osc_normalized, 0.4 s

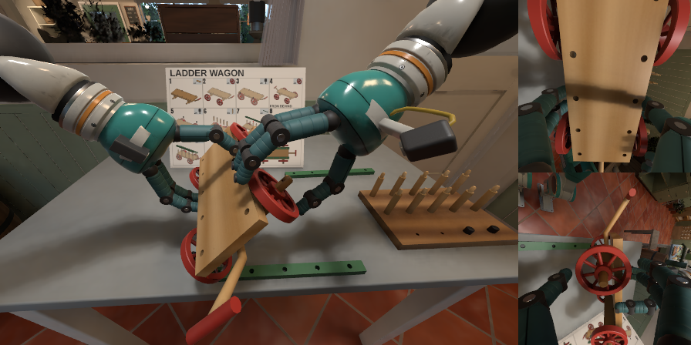R 355 -36 912, -13 69 -71, -13 70 70, 94, tips 0 -56 146, 12 54 147, -12 54 147. L 420 52 879, 15 -69 -71, 15 -69 71, 98, tips 0 59 146, 12 -56 147, -12 -56 147. Base. Head -3 36. Camera 196 -4 1050, 81 -4 -58, -5 -100 0

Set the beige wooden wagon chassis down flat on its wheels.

[0.062, -0.253, 0.161, -0.112, -0.022, -0.002, -0.10, 0.000, 0.088, 0.000, 0.000, -0.080, 0.000, 0.000, -0.079, 0.000, 0.086, -0.031, -0.028, 0.231, -0.225, -0.345, -0.31, 0.000, 0.000, 0.000, 0.000, 0.000, 0.000, 0.000, 0.000, 0.000, 0.000, 0.000, 0.000, 0.000, 0.000]
